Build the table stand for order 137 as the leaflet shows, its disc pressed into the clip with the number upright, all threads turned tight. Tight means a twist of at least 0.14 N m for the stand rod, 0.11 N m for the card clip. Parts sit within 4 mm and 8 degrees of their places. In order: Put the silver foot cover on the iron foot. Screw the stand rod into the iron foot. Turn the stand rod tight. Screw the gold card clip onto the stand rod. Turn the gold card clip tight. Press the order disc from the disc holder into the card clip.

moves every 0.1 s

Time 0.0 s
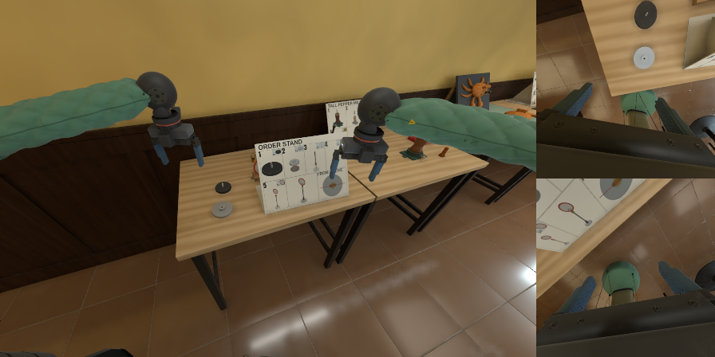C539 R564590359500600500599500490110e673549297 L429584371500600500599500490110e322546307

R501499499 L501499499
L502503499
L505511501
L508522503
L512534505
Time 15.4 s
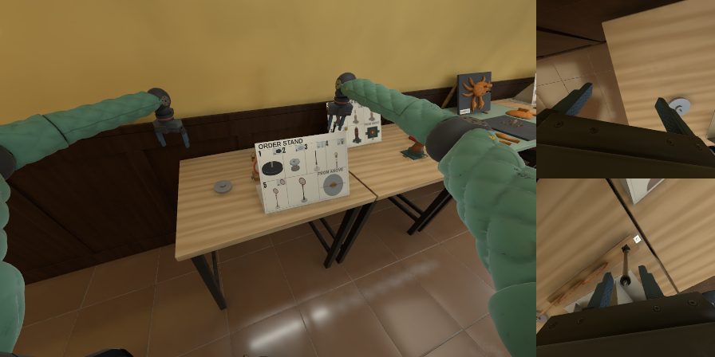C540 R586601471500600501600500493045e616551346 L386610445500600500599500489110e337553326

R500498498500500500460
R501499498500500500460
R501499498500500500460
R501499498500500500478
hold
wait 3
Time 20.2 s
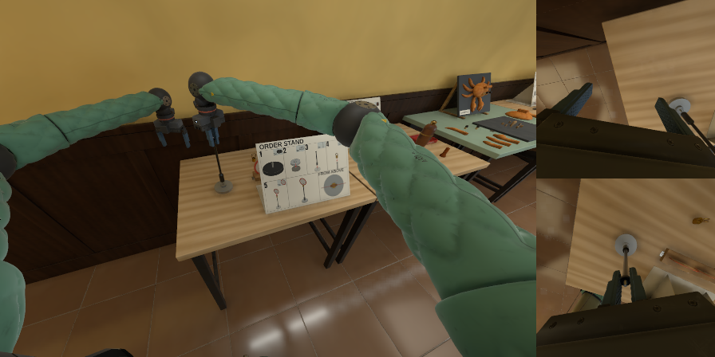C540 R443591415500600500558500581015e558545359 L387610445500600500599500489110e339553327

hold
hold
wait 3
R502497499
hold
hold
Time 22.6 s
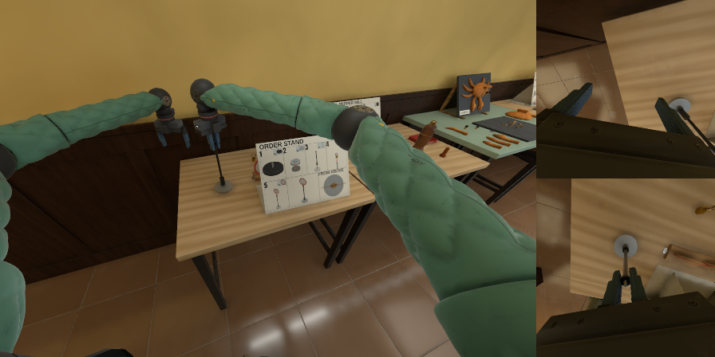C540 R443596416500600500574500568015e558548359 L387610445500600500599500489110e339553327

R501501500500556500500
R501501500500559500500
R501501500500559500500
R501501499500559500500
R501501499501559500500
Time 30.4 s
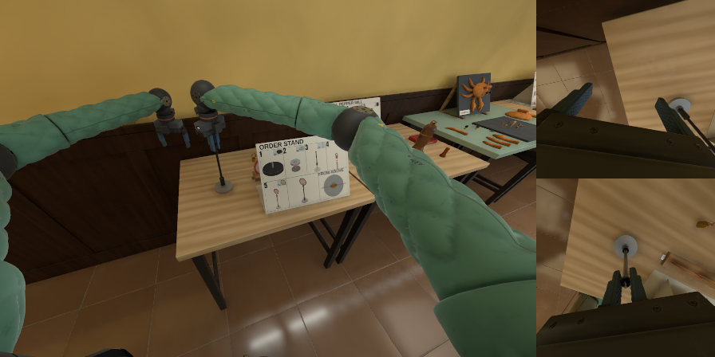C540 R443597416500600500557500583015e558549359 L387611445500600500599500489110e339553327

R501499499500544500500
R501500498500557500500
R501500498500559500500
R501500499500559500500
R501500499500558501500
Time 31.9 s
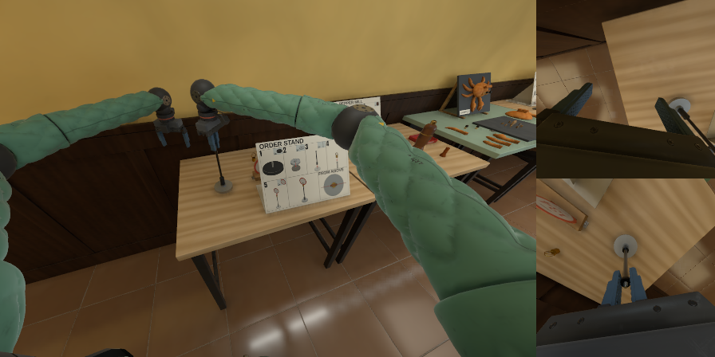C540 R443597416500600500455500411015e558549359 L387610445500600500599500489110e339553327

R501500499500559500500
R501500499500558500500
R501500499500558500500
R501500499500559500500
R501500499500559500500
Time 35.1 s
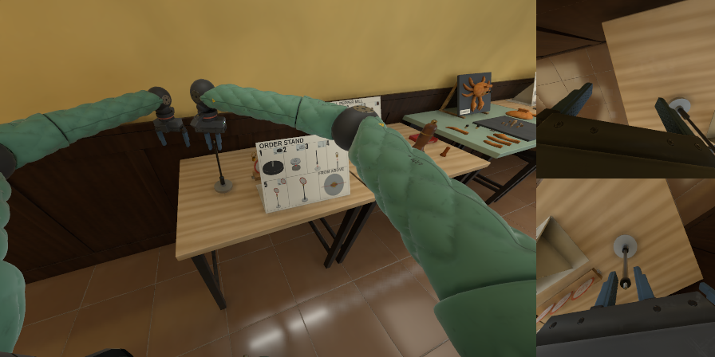C540 R443596416500600501400500494029e558548359 L387609445500600500599500489110e339552327

R501498498500442500500
R501499498500441500500
R501498499501441500500
R501498499500442500500
R501498499500441500500
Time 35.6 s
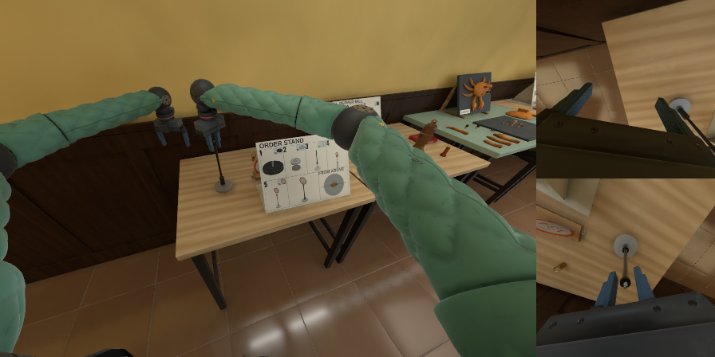C540 R443596416500600500454500411029e558548359 L387609445500600500599500489110e339552327

R501499498500441500500
R501499498501440500500
R502498499500441500500
R501498499500442500500
R501498499500442500500
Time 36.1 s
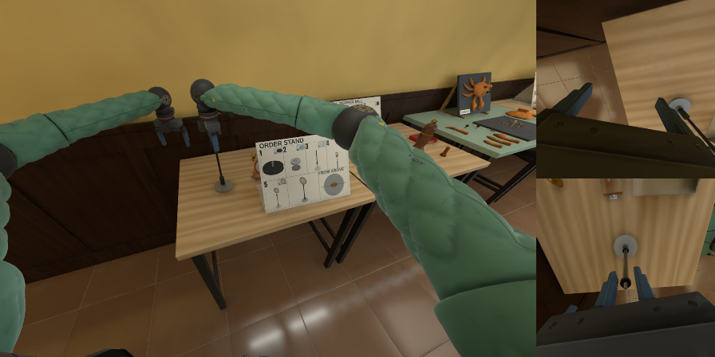C540 R443596416500600500554500416029e558548359 L387609445500600500599500489110e339552327

R501498498500442500500
R501498499500441500500
R501498499501442500500
R501498499501441500500
R501498498500441500500
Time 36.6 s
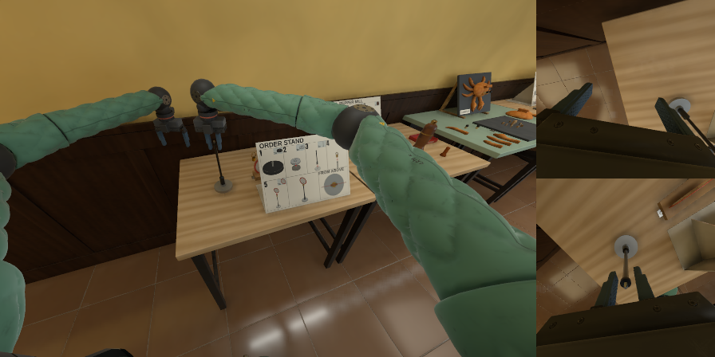C540 R443596416500600501600500504029e558548359 L387609445500600500599500489110e339552327

R501499498500442500500
R501499498500441500500
R501498499501445499500
R501498499501464500500
R501498499500486500500
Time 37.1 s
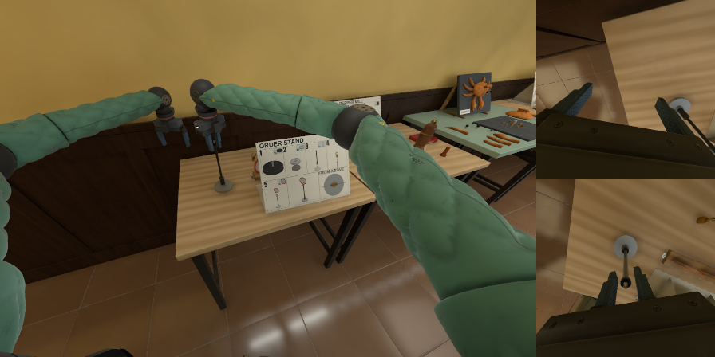C540 R443596416500600501557500582029e558547359 L387609445500600500599500489110e339552327

hold
R501498498500500500471
hold
hold
hold
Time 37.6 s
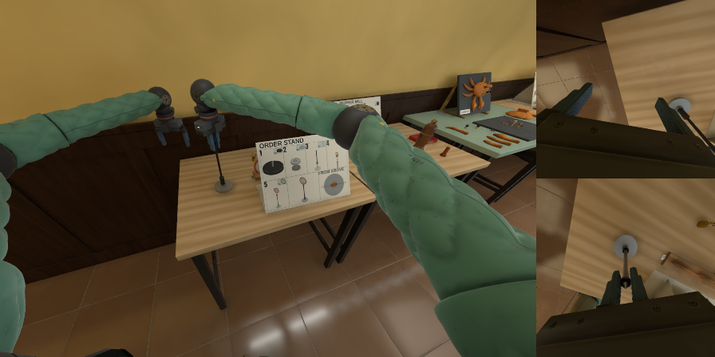C540 R444596416500600500555500583015e558548359 L387609445500600500599500489110e339552327

hold
hold
R501499499500504500500
R501499499500523500500
R501500499500544500500e489508500
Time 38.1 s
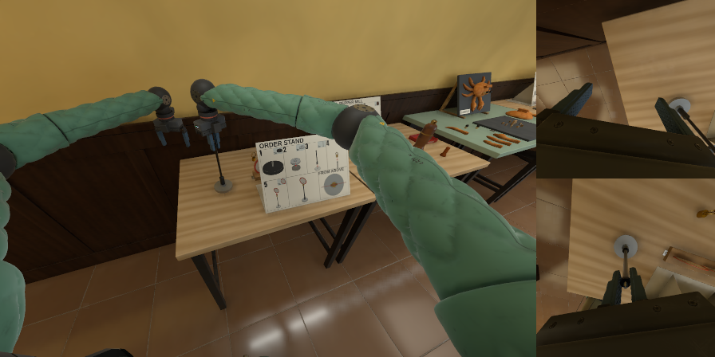C540 R443596416500600500572500570015e558548359 L387609445500600500599500489110e339552327

R501501499500557500500
R501501499500558500500
R501501499500560500500
R501501499500559500500
R501501499500559500500
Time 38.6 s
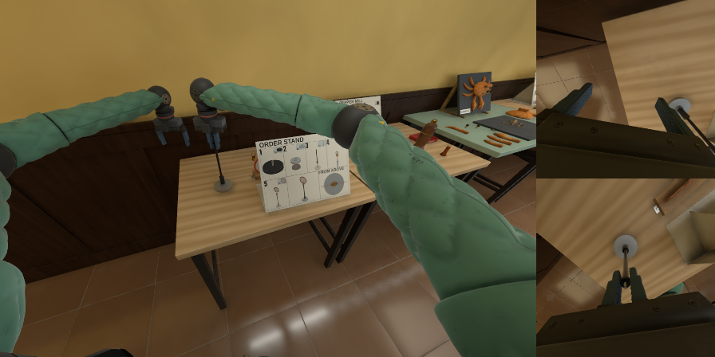C540 R443596416500600500596500474015e558547359 L387608446500600500599500489110e339552327

R501501499500559501500
R501501499500559501500e490510501
R501501499500559501500
R501501499500558501500
R501501499500558500500
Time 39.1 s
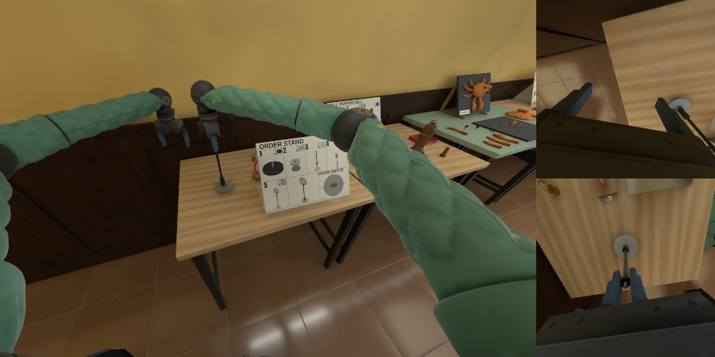C540 R443597416500600500527500404015e558550359 L387610446500600500599500489110e339553327

R501501499500559500500
R501501498500560500500
R501501498500560501500
R501501498500559501500
R501501499500558500500
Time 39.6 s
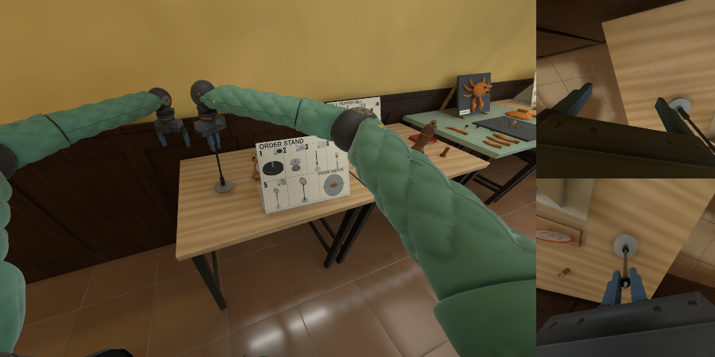C540 R443597416500600501429500430015e558549359 L387610446500600500599500489110e339553327

R501501498500558500500
R501501498500558500500
R501501498500559501500
R501501498500559501500
R501501498500559501500
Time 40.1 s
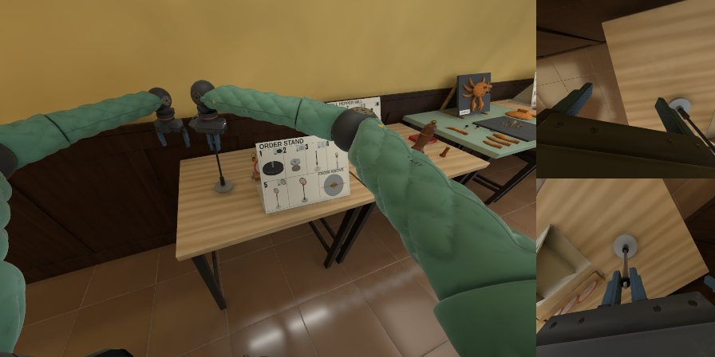C540 R443597416500600501403500526015e558549359 L387610445500600500599500489110e339553327

R501501498500559500500
R501501499500558500500
R501501498500560501500
R500501498500559501500
R500501498500559501500
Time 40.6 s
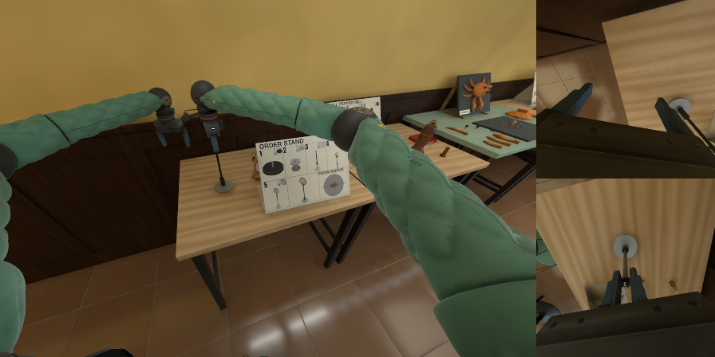C540 R443597416500600501473499596015e558549359 L387610445500600500599500489110e339553327

R500500499500554501514e490510500
R501500499500536501500
R501500498500515500500
R501500498500503500500
hold
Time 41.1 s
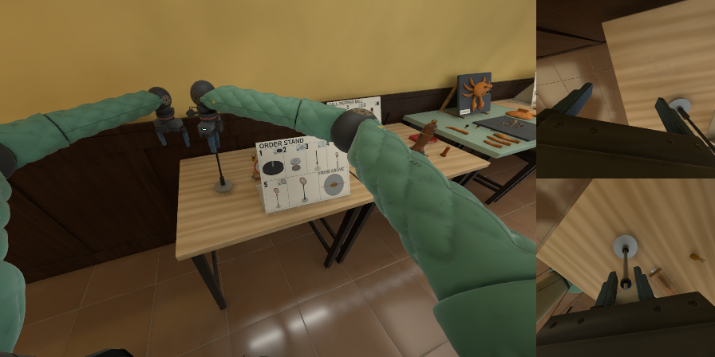C540 R444598416500600500516500599029e558550359 L387610445500600500599500489110e339552327

hold
R501498499500476500500
R501498499500453500500
R500498499500442500500
R501498499500442500500
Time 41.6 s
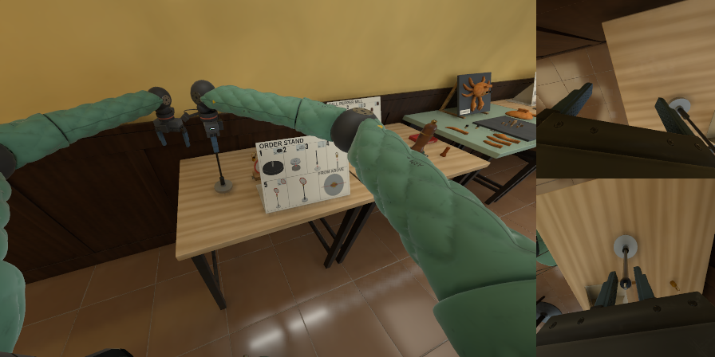C540 R443597416500600500454500589029e558550359 L387609445500600500599500489110e339552327

R501499498500441500500
R501498498501442500500
R501498498501441500500
R501498499500441500500
R501499499500441500500
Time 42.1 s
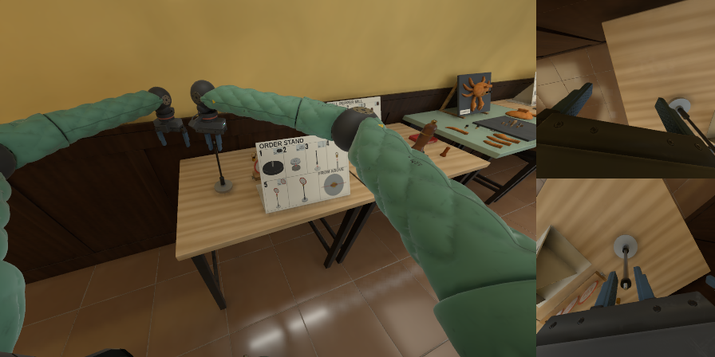C540 R443597416500600500400500505029e558549359 L387609445500600500599500489110e339552327

R501499499500441500500
R501498498500442500500
R501498498500441500500
R501498498500441500500
R501498499500441500500
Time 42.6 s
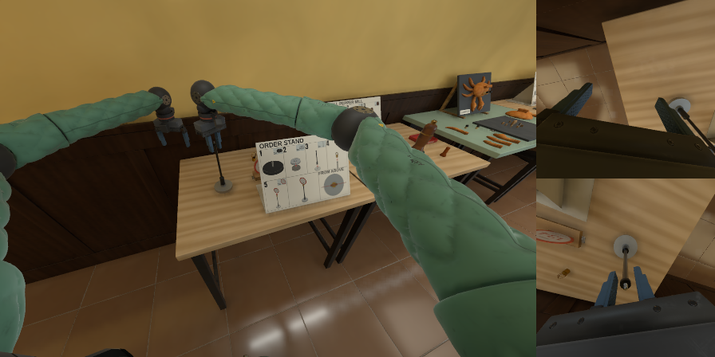C540 R444597416500600500445500416029e558549359 L387609445500600500599500489110e339552327

R501498499500441500500
R501499499501441500500
R501499498501442500500
R501498498500442500500
R501498499500441500500
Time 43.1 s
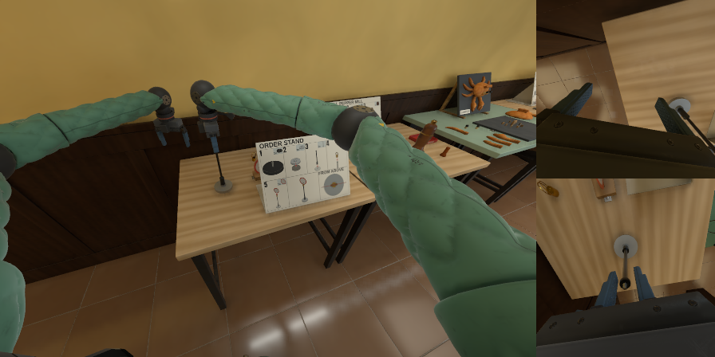C540 R443597416500600500544500410029e558548359 L387609445500600500599500489110e339552327

R501498499500441500500
R501499499500441500500
R501499498500441500500
R501499498500441500500
R501498499500441500500
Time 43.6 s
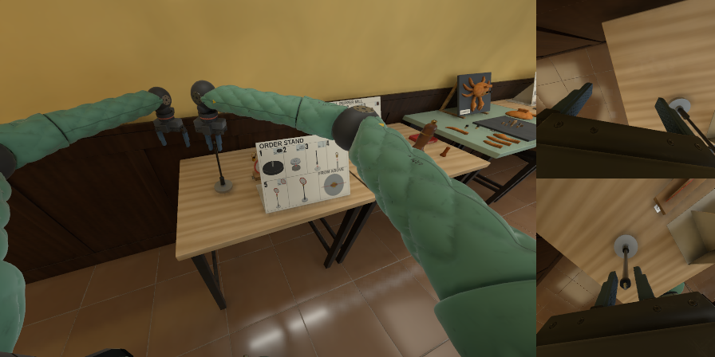C540 R443598416499600500600501493029e558548359 L387609445500600500599500489110e339552327

R501498499500442500500
R501498499501441500500
R501498498501441500500
R501498498501444499500
R501498499500464499500
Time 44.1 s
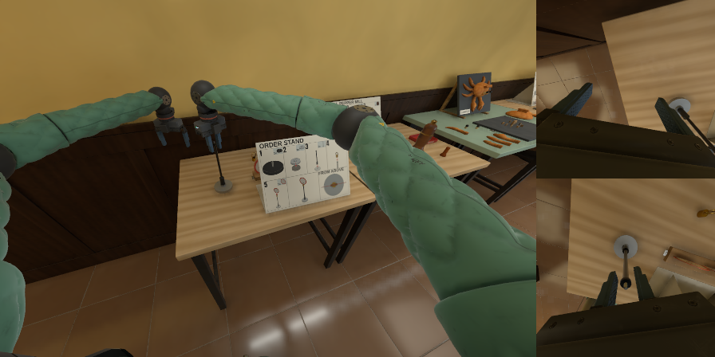C540 R443597416500600501560499580029e558548359 L387609445500600500599500489110e339552327

R501498499500486500500
hold
R501499498500500500471
hold
hold
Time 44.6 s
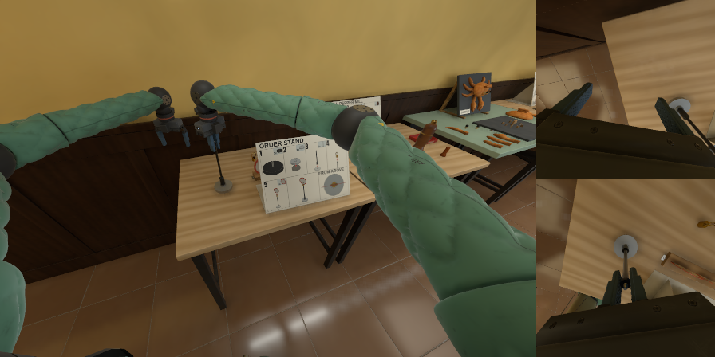C540 R443597416500600500555500583015e558548359 L387609445500600500599500489110e339552327

R501498499
R501498499500504500500
R501499499500523500500e489508500
R501500498500544500500
R501500499500557500500
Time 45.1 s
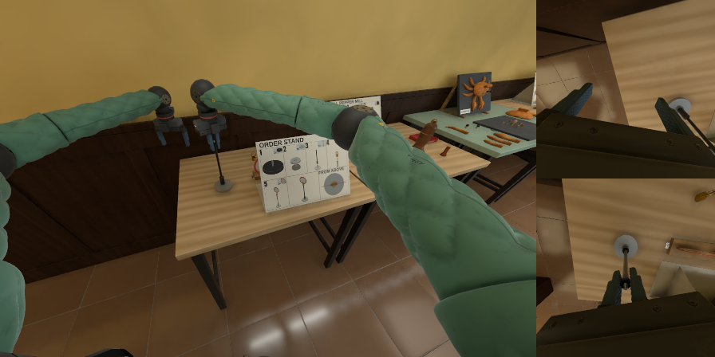C540 R443597416500600500584500555015e558548359 L387609445500600500599500489110e339552327

R501501499500560500500
R501501499500560500500
R501501499500558500500
R501501499500559500500
R501501499500559500500e490508500
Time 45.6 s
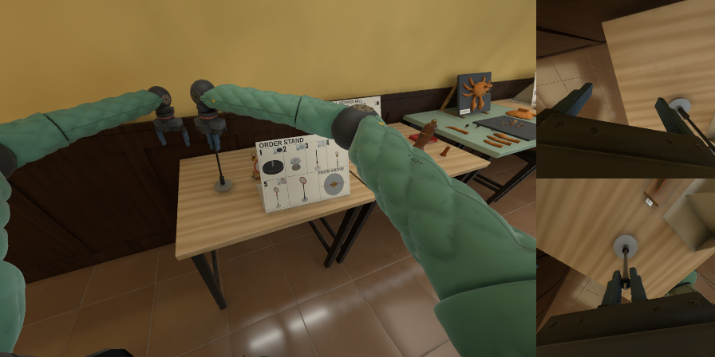C540 R443597416500600500589500455015e557548359 L387609446500600500599500489110e339552327

R501501499500558500500
R501501499500560500500
R501501498500559500500
R501501498500558500500
R501501499500558501500
